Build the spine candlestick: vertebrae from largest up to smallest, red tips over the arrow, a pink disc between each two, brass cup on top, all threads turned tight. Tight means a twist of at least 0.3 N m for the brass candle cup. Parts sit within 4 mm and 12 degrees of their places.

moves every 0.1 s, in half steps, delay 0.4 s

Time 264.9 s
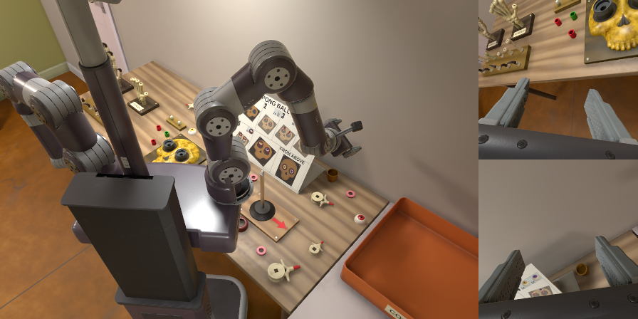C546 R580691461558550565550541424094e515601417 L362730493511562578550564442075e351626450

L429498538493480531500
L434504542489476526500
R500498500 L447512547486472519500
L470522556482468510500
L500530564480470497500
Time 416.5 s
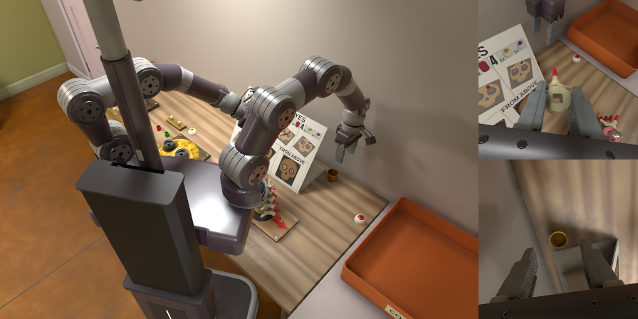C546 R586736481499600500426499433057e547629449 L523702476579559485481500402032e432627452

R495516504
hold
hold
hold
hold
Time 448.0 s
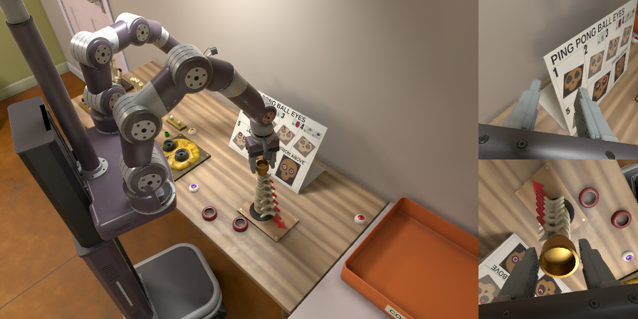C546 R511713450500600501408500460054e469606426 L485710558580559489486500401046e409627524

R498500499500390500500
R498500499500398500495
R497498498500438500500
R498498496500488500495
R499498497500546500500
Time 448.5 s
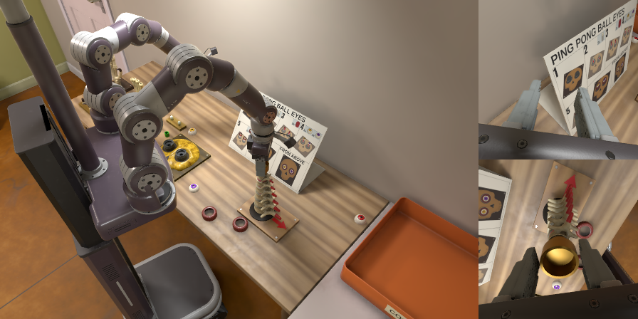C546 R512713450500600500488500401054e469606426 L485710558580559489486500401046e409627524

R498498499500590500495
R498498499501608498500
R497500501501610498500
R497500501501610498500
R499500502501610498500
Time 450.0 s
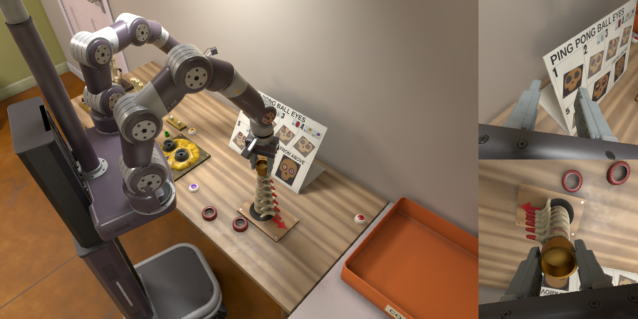C546 R511713449500600501411500546043e469606426 L485710558580559489486500401046e409628524

R502500501498610499500
R500500500497610501500
R501500498497610501500
R501500498497610501500
R501500498497610501500
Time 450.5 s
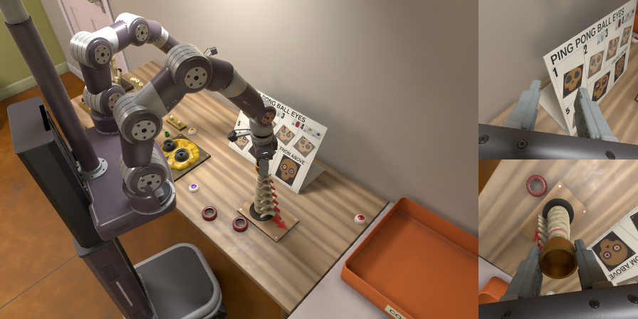C546 R511713449500600501495500600043e469606426 L485710558580559489486500401046e409628524

R501500498497610501500
R501500498499610502500
R501500498499610502500
R499500497499610502500
R499500497499610502500
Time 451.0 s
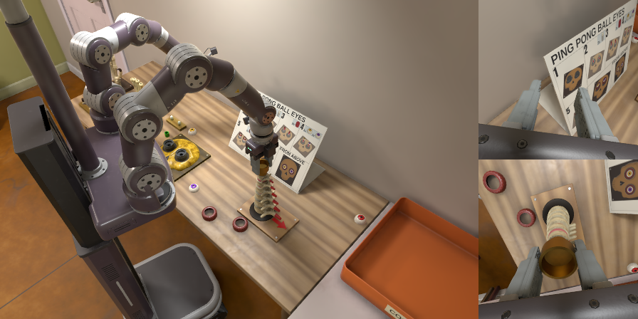C546 R511713449500600500583500555043e469606426 L485710558580559489486500401046e409628524

R498500499499612502500
R498500499499604502500
R498500499500566500500
hold
hold
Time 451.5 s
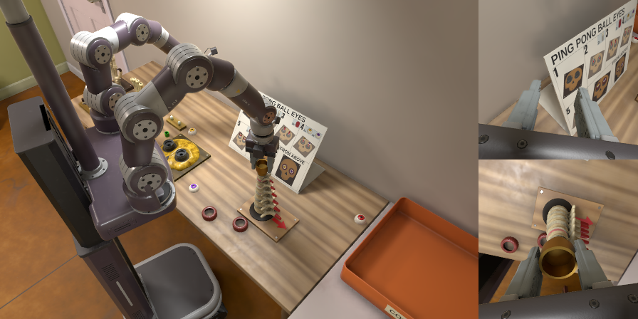C546 R511713449500600500590500457043e469606426 L485710558580559489486500401046e409628524

hold
R498498499500498500510
R498498499500488500500
R498498499500452500500
R498498499500412500500
R499498497502392501500
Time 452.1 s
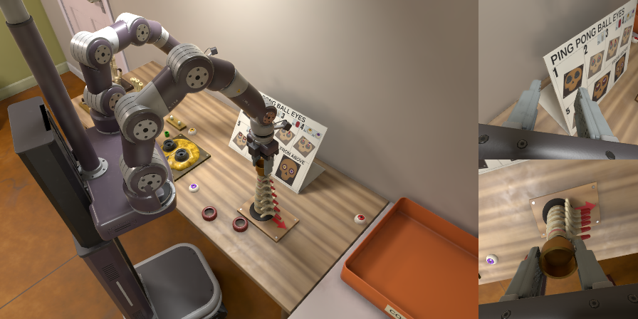C546 R512714449500600500566500425043e469606426 L485710558580559489486500401046e409627524

R499498497501388503500
R498500499500390500500
R498500499500390500500
R498498499500390500500
R499498497500390500500
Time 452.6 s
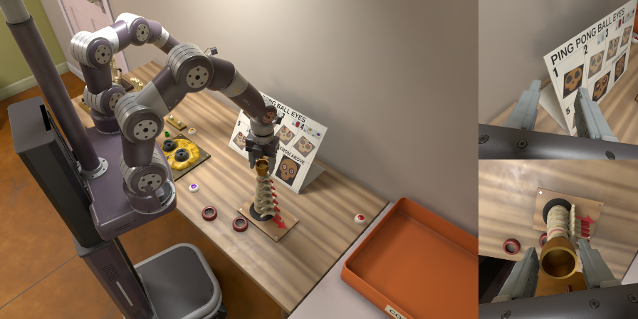C546 R511713450500600500596500472053e469606426 L485710558580559489486500401046e409627524

R499498497500390500500
R499498497500390500500
R498498499500390500500
R498498499500390500500
R498498499500388500500
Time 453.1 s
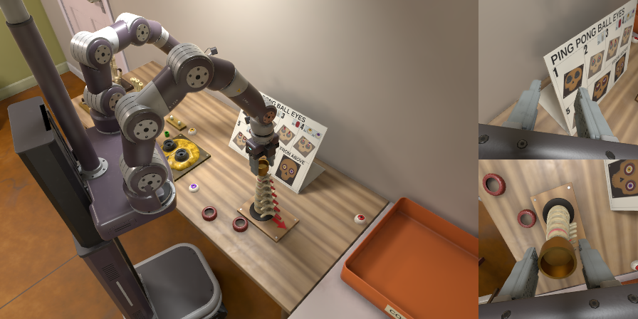C546 R511714450500600499573501568053e469606427 L485710558580559489486500401046e409627524

R499498497499390502500
R499500497499390502500
R498500499502390501500
R498498499502390501500
R498498499500388500500
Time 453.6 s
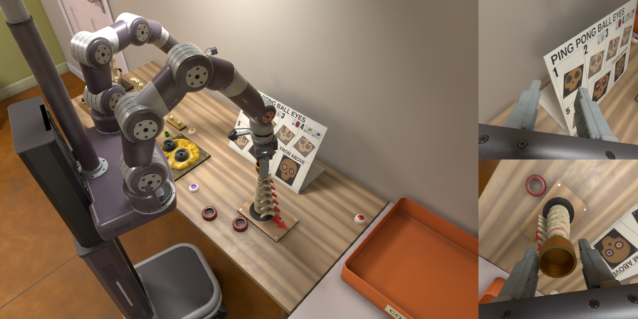C546 R512713450501600500478501598053e469606427 L485710558580559489486500401046e409627524

R498498499500390500500
R498498499500390500500
R498498499500390500500
R497500498500388500500
R498500499500388500500
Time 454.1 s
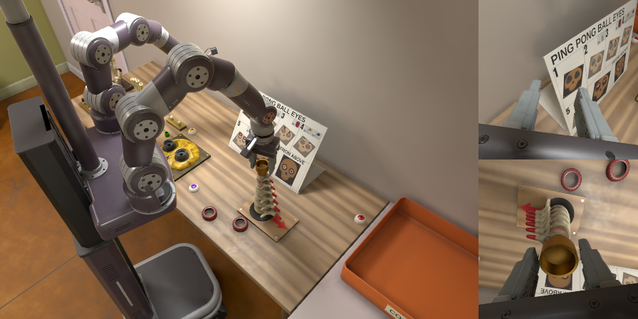C546 R512713450500600500405500531053e469606426 L485710558580559489486500401046e409627524

R499498497500390500500
R499498497500390500500
R498498499502390501500
R498500499502390501500
R498500499501398498495
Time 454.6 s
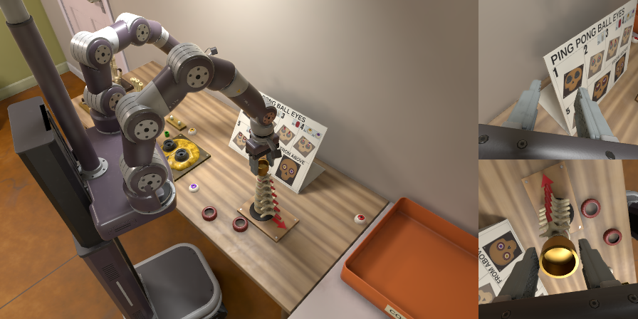C546 R511714450500600500425500434053e469606427 L485710558580559489486500401046e409627524

R497498498501438498500
R497498498500488500500
R499498497500546500500
R501498498500588500500
R498498499500608500495
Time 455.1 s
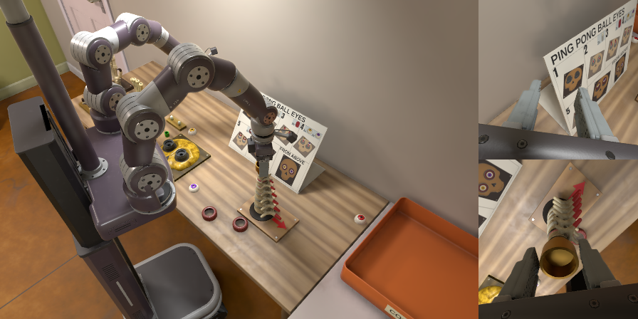C546 R512714450500600500517500401053e470606427 L485710558580559489486500401046e409627524

R498500499500610500500
R497500501500610500495
R499500502500610500500
R499500502500610500500
R499500502500612500500
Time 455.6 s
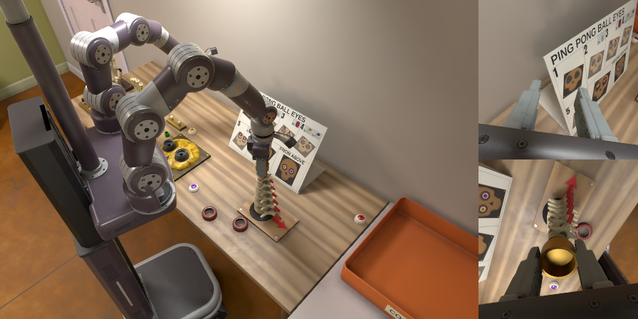C546 R512713449500600500471500404044e469606426 L485710558580559489486500401046e409627524

R499500502498610499500
R499500502498610499500
R500500500498610499500
R500500500498610499500
R502500501498612499500
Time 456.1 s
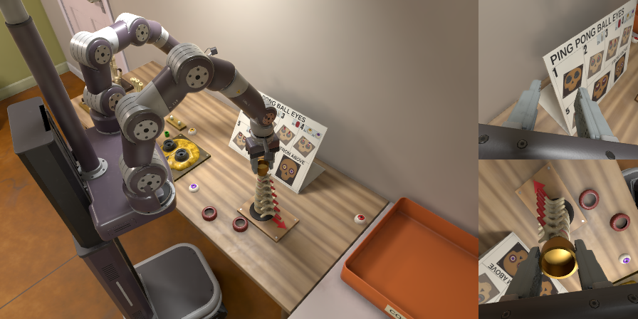C546 R511714449500600501403500476043e470606426 L485710558580559489486500401046e409628524

R502500501498612499500
R502500501498610499500
R502500501498610499500
R502500501498610499500
R500500500498610499500
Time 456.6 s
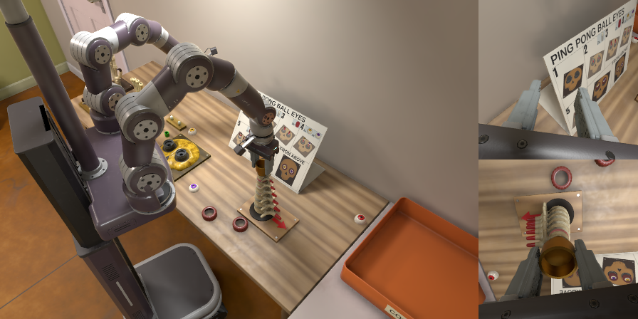C546 R511714449500600500430500572043e469606426 L485710558580559489486500401046e409628524

R501500498498612499500
R501500498497612501500
R501500498497610501500
R501500498499610502500
R501500498499610502500
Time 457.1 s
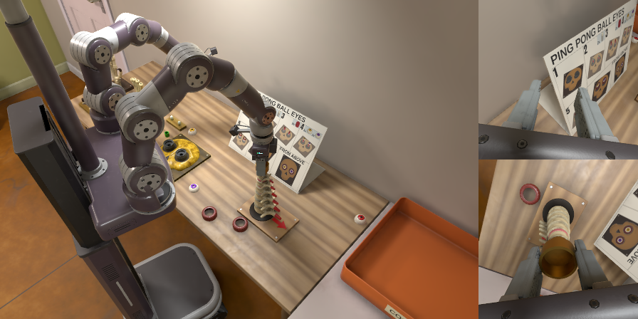C546 R511714449500600500526500597043e469606427 L485710558580559489486500401046e409628524

R501500498499610502500
R499500497499612502500
R499500497499610502500
R498500499499610502500
R498500499499604502500
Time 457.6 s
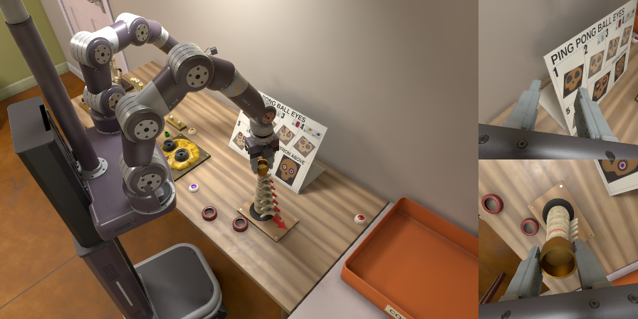C546 R511714449500600500596500527043e470606427 L485710558580559489486500401046e409628524

R498500499499564502500
R498500499499524502500
hold
hold
R498500499500496500510
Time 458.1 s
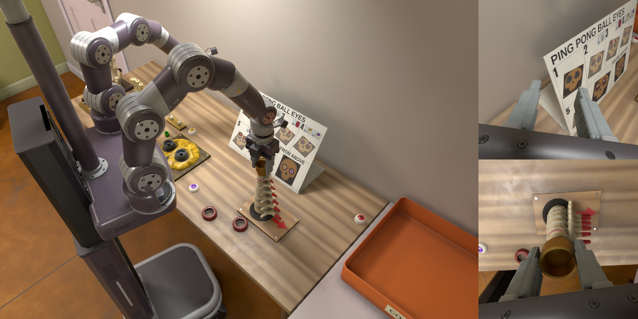C546 R511714449500600500573500432043e470606427 L485710558580559489486500401046e409628524

R498498499500488500500
R498498499499452502500
R498498499499412502500
R499498497502392501500
R499498497502388501500
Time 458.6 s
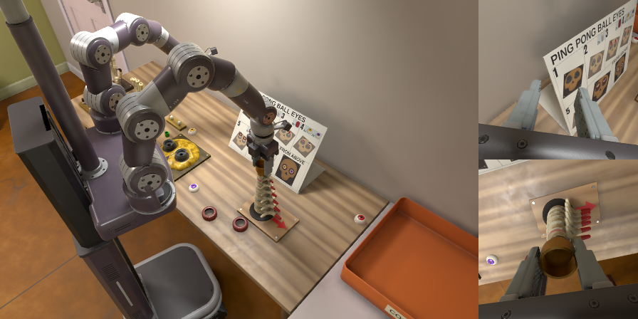C546 R512714449500600500566500425050e470606427 L485710558580559489486500401046e409628524

R499498497500388500500
R498500499500390500500
R498500499500390500500
R498498499500390500500
R498498499502390501500
